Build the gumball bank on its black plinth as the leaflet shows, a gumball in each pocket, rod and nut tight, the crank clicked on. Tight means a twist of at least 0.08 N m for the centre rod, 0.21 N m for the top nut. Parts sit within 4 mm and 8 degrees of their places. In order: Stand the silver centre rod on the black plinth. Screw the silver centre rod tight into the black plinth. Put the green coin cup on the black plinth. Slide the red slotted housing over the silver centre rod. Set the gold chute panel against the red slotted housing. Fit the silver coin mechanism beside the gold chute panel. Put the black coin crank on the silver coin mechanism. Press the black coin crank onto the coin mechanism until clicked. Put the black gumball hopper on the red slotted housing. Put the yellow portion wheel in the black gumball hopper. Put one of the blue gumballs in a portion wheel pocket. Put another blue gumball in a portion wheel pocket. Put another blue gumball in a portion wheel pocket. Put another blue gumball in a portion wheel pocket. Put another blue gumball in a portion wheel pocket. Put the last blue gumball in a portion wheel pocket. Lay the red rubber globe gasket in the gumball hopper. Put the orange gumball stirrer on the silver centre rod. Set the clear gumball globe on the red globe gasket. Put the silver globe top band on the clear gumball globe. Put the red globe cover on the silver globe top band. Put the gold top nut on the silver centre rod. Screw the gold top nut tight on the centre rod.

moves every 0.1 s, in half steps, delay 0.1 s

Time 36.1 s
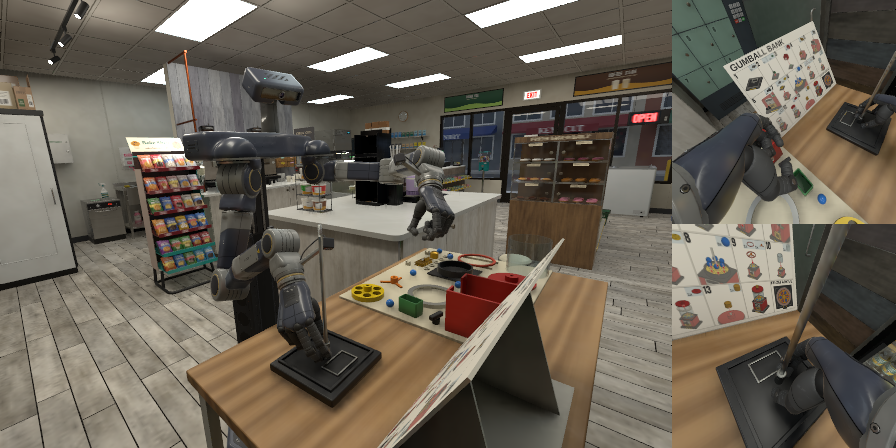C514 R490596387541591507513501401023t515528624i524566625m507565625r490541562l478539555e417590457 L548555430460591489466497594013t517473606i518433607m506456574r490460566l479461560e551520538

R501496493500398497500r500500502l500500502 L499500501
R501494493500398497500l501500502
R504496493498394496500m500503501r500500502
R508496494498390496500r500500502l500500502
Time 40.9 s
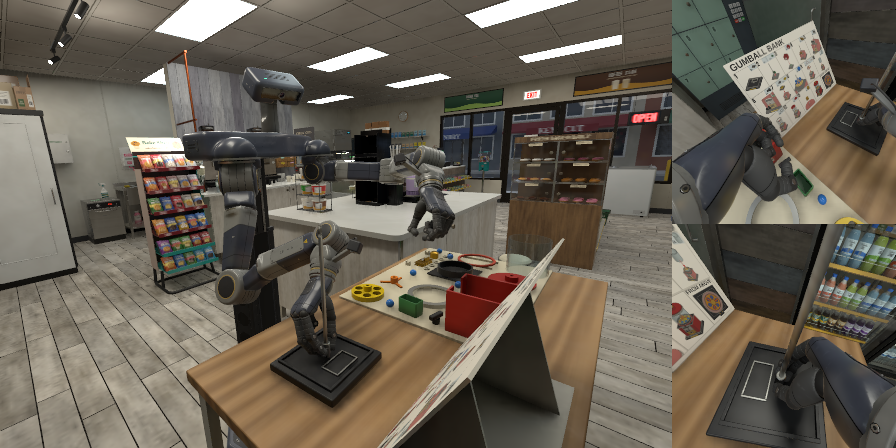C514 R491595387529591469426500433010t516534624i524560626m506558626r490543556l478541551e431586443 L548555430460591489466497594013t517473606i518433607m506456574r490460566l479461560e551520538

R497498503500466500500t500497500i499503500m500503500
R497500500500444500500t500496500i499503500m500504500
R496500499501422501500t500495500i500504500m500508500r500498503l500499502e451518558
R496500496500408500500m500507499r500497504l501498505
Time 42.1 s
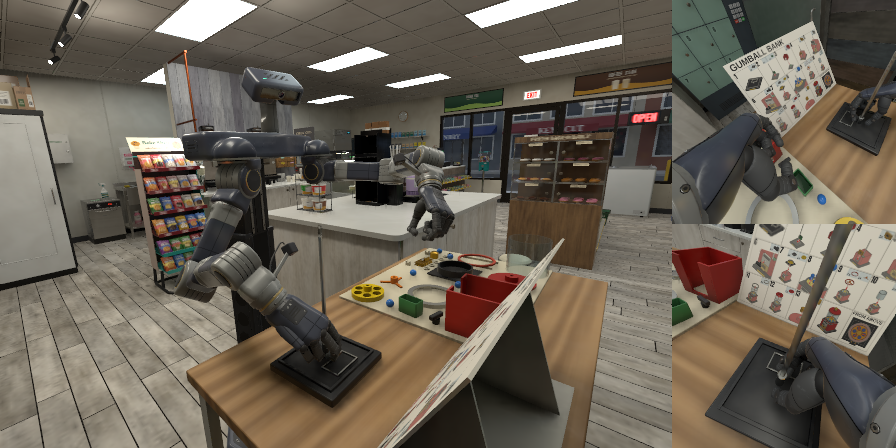C514 R490596386518591538590501456021t515528624i524566626m506563623r490540565l478540558e409574430 L548555430460591489466497594013t517473606i518433607m506456574r490460566l479461560e551520538

R511500500501390499500m500504502r500500501l501500501e564408390
R511500502501390499500m500506503e590404403
R512500505500390500500m500508503l501499501
R512498508500392500500m500509504
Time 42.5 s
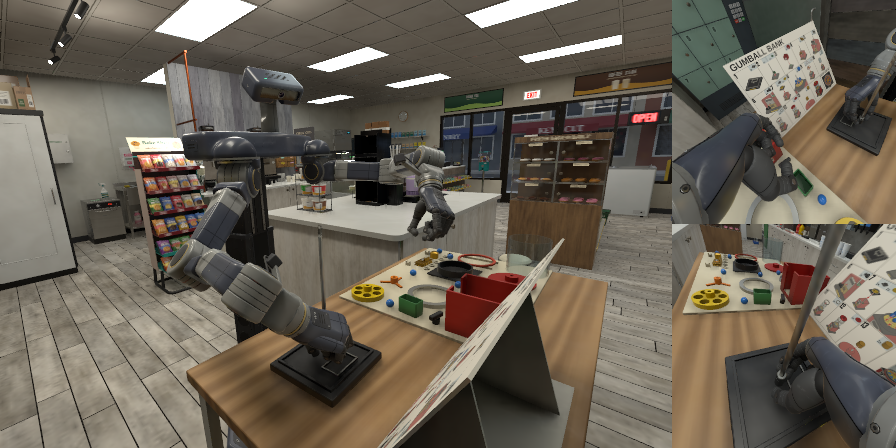C514 R491596385485591539593500538021t515528624i524566626m506561623r490540566l479539560e427555410 L548555430460591489466497594013t517473606i518433607m506456574r490460566l479461560e551520538

R510498510501410501500m499510504
R506496508501452501500
R500496506499486501500m499506502
hold
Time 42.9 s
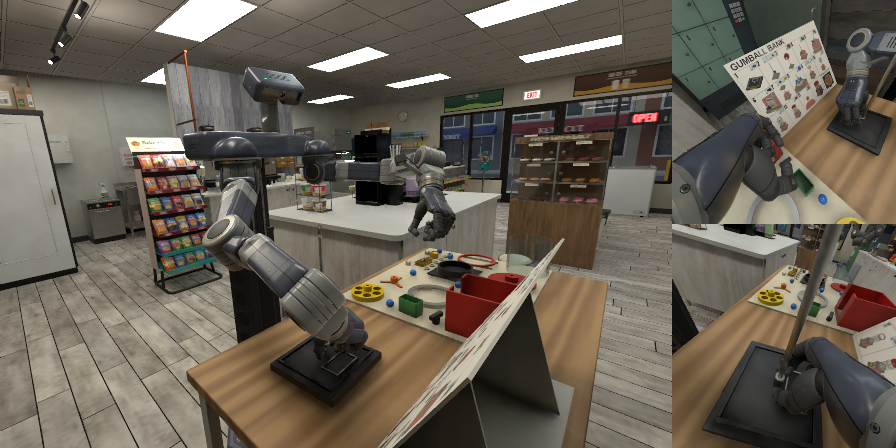C514 R492595385471591530570499572024t515528624i524566626m506568626r490540566l479539560e443545407 L548555430460591489466497594013t517473606i518433607m506456574r490460566l479461560e551520538

Rm500503501
Rt500504501i500494500m501494500
R499498507500502503500m501492499
R497496506500504503500t500505500i500493500m500491499
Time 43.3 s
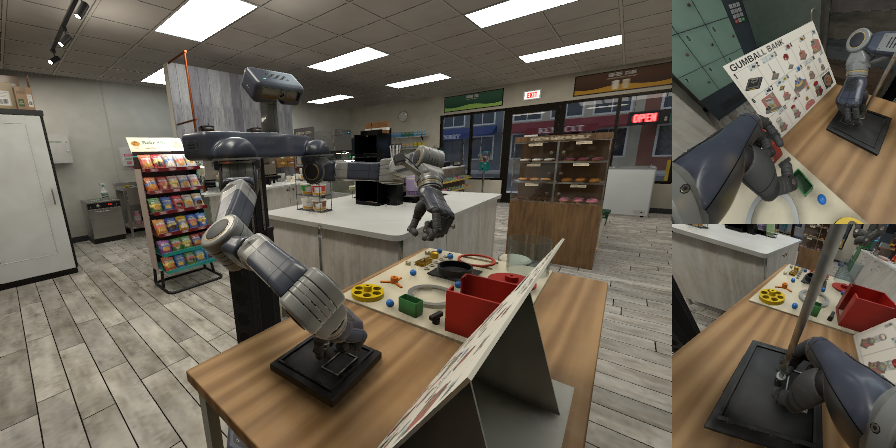C514 R492595386470591530570500571018t515530625i524562626m507565627r490540566l479539560e443545407 L548555430460591489466497594013t517473606i518433607m506456574r490460566l479461560e551520538

R496496504500504503500t500506500i500493500m500492499
R496496504499506501500t500506499i500493499m500493499
R499496504500510500500t500501499i500496499m500494499
R497498503500516500500t501505499i499497499m500498499
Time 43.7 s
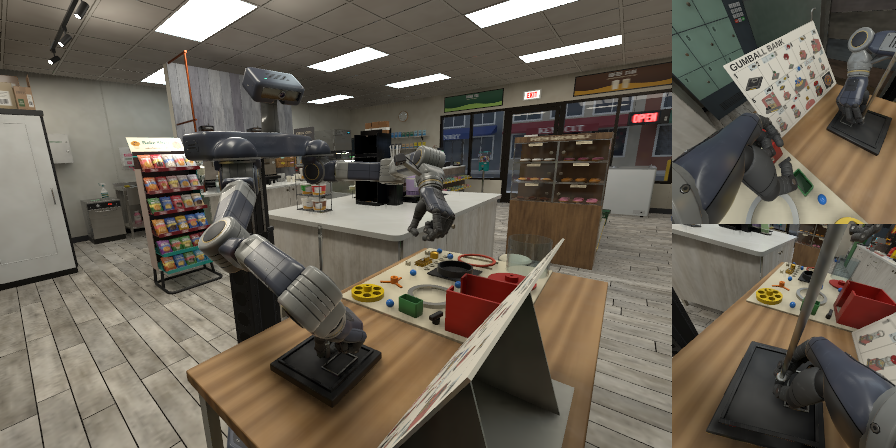C514 R492595386471590531574500567009t514533625i524556626m507558626r490540566l479539560e441547407 L548555430460591489466497594013t517473606i518433607m506456574r490460566l479461560e551520538

R496498502500530500500t502510497i499495498m500497498r500500498l500501498
R493498502500548500500t502515496i498494498m499495497r500500497l500500497e438534511
R493498502500564500500i498493498r500500497l501500497
R490498502500576500500r500500497l501500497
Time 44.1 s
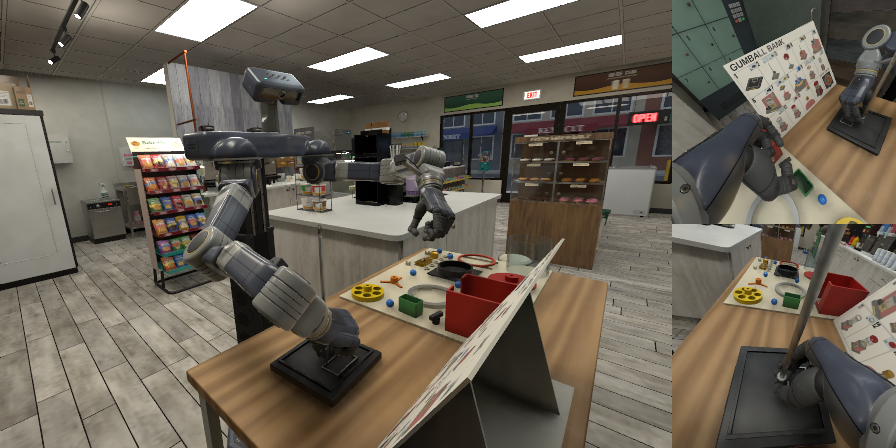C514 R491595385483590539592501538007t514535624i524556626m506558625r490540563l479539557e427554410 L548555430460591489466497594013t517473606i518433607m506456574r490460566l479461560e551520538

R490498502500588500500t503512496m500494497r500500497e410570558
R490500505499596501500r500500497l500500498e413572575
R489500506499600501500i498492497r500500497l500500498
R490500507500600500500
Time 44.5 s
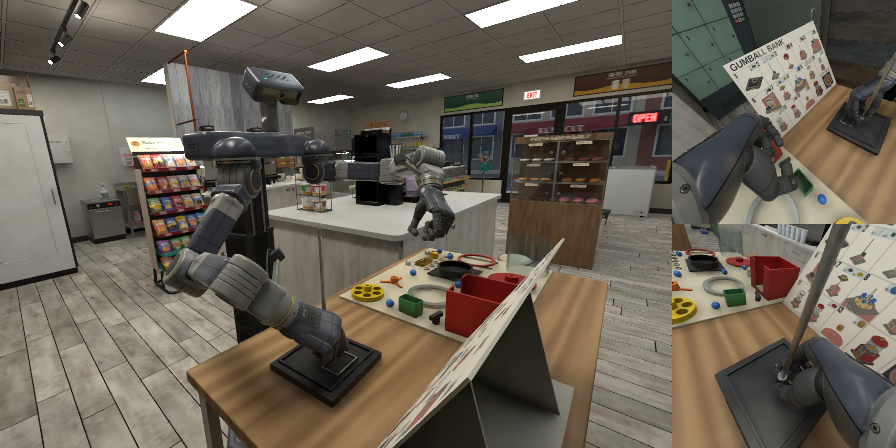C514 R491595386512591540595501469007t513536624i524557626m506559626r490540560l479539554e409570426 L548555430460591489466497594013t517473606i518433607m506456574r490460566l479461560e551520538

R490500510500600500500t504510497m500492497r500501497l500501498
R492500512500598500500
R493500513500598500500
R495498514501600501500r499501499l500501499e541544579
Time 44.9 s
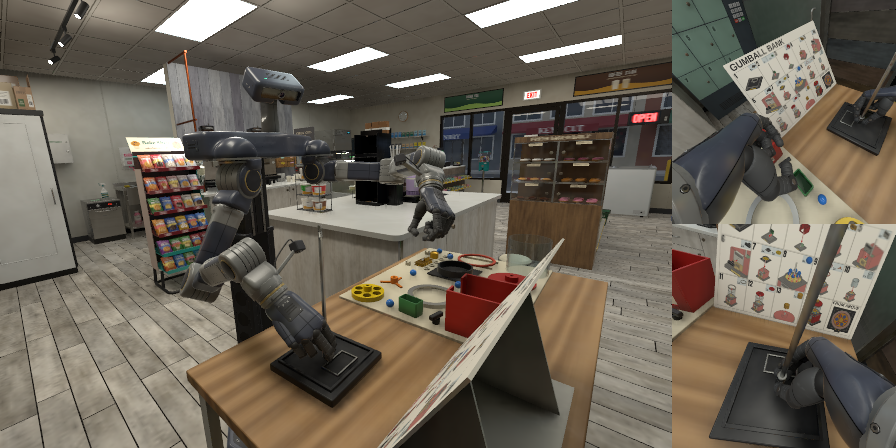C514 R491595386538590520547500412007t514536624i524557626m507559626r490541557l479540552e410585449 L548555430460591489466497594013t517473606i518433607m506456574r490460566l479461560e551520538

R496498513500600503500e549530556
R498498514500598503500e548518525
R499500516500598503500r500502499l500501499e542502482
R500500514500600503500e545488440
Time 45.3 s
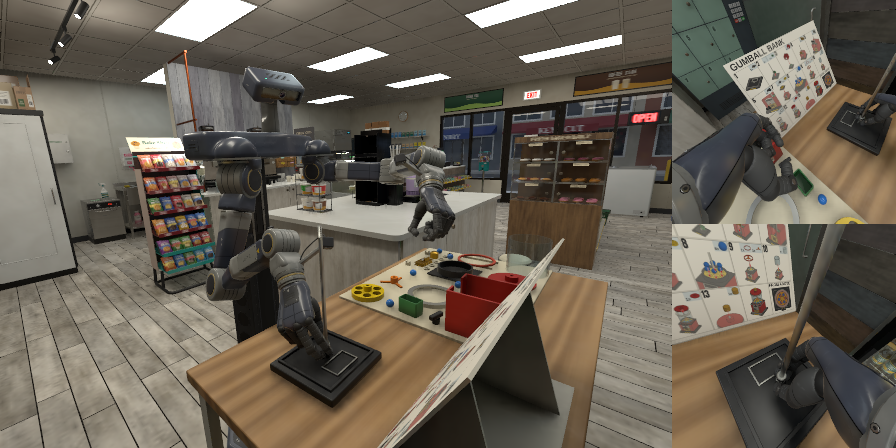C514 R491595387542590489473501404007t515536624i524558626m507559626r490542556l478541551e419590456 L548555430460591489466497594013t517473606i518433607m506456574r490460566l479461560e551520538

R502500513500600503500e561476414
R502496513499584501500e567472423
R502496510499546501500
R499496507t500511497m499494497
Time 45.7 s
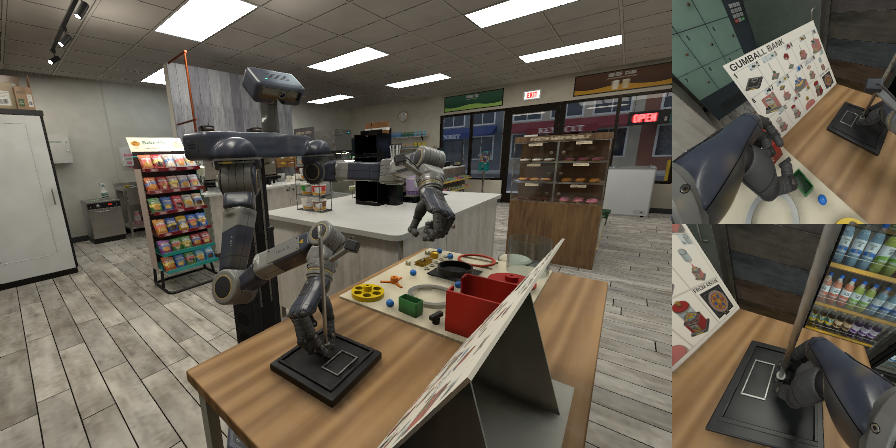C514 R491595387529590467425500434007t516535624i524557626m507558626r490543556l478542551e430586443 L548555430460591489466497594013t517473606i518433607m506456574r490460566l479461560e551520538

hold
R496496507501500501500
hold
hold
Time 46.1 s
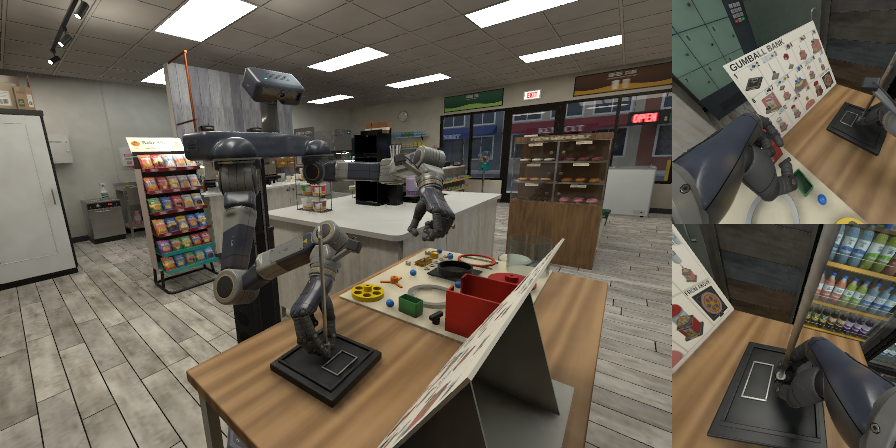C514 R491595387529590467424501435008t515535625i524557626m506558625r490543556l478542551e430585442 L548555430460591489466497594013t517473606i518433607m506456574r490460566l479461560e551520538

R497496509501496501500t500507498i499494498m500496498
R496496507501494501500t500501500i500499500m500499500
R496496507500492503500t500499500i500501500m500501500
R497498506500488503500t500498500i499502500m500503500
